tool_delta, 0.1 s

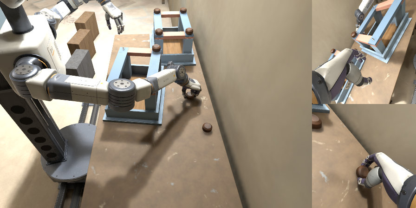R 177 796 811, 0 100 0, 94 0 35, 39, tips 15 20 124, 24 74 125, 6 74 125, -10 40 62, -21 39 56. L -241 580 1133, 0 100 0, -81 0 58, 63, tips 15 -8 124, 24 -86 126, 6 -86 126, -10 -40 66, -21 -39 60. Camera 821, -1 73 68, 100 1 0

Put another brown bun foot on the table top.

R497489472500500495485t500514497i499492499m500492498r500500497l500500499 L500500500500500500501t500500500i500500500m500500500r500500500l499500500
